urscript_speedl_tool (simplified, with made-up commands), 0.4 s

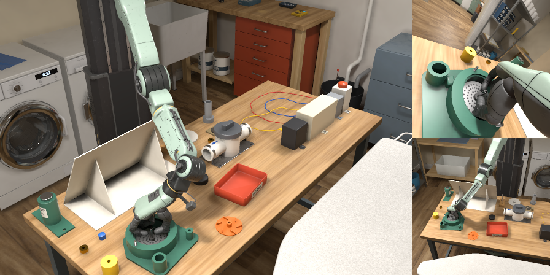R -183 941 948, -5 100 2, -98 -4 -17, 8, tips 22 37 128, 24 75 131, 8 54 76, -13 52 68. Base. Camera 1819, -1 53 85, 100 1 0

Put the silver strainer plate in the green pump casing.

speedl(in_tool([0.001, 0.002, -0.017, 0.00, 0.00, 0.00]), a=5)
rq_move(232)
set_thumb([0.000, 0.000, 0.000])
set_index([-0.001, -0.001, 0.000])
set_middle([0.000, -0.004, 0.014])
set_ring([0.000, -0.003, 0.012])
set_base([0.000, 0.000, 0.000])
